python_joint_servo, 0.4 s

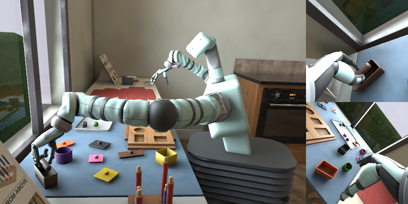R joints 26 93 23 115 130 -94 34, 481 -343 972, 0 0 -100, 86 50 0, 81, tips 13 -10 103, 18 89 104, 3 90 105. L joints 79 93 -60 80 90 -88 98, 602 579 863, 0 0 -100, -51 -86 0, 6, tips 13 -26 104, 13 -53 105, 5 -37 57. Torso joints 104. Base. Camera 114 1103 1247, 26 -93 -26, -96 -28 5
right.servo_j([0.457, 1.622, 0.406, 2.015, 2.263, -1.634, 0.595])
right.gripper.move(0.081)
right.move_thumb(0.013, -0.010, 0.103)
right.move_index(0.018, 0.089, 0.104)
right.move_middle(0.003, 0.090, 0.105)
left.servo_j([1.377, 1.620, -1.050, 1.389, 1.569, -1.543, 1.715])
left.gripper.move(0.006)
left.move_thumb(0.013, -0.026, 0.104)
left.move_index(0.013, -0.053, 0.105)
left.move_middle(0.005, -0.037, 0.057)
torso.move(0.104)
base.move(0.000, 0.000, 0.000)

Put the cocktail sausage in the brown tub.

left.servo_j([1.362, 1.619, -1.053, 1.396, 1.557, -1.524, 1.723])
left.gripper.move(0.003)
left.move_thumb(0.014, -0.028, 0.104)
left.move_index(0.013, -0.051, 0.105)
left.move_middle(0.005, -0.037, 0.058)
